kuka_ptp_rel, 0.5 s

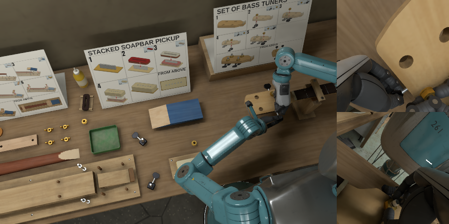R joints 87 15 -90 70 119 -102 -114, 419 -76 154, -3 2 -100, -99 16 3, 7, tips 18 31 107, 18 63 108, 7 43 74. L joints 34 23 -54 119 51 -67 168, 372 -77 132, 18 -98 -10, 3 -9 100, 0, tips 16 -40 124, 24 -55 126, 7 -55 125. Torso joints 358. Base. Camera 56 447 1273, 36 -7 -93, -20 -98 0

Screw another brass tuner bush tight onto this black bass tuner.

R: PTP_REL {A1 -2.01, A2 14.94, A3 2.39, A4 16.06, A5 0.83, A6 24.21, A7 34.18}
R: GRIP(0.0)
R: SET_thumb({thumb_x 1.9, thumb_y 13.3, thumb_z -6.8})
R: SET_index({index_x 2.7, index_y -12.1, index_z -8.4})
R: SET_middle({middle_x 0.0, middle_y -0.1, middle_z -2.4})
L: PTP_REL {A1 0.01, A2 0.01, A3 0.00, A4 0.18, A5 -0.08, A6 -0.09, A7 0.13}
L: SET_thumb({thumb_x -1.5, thumb_y 0.4, thumb_z 1.1})
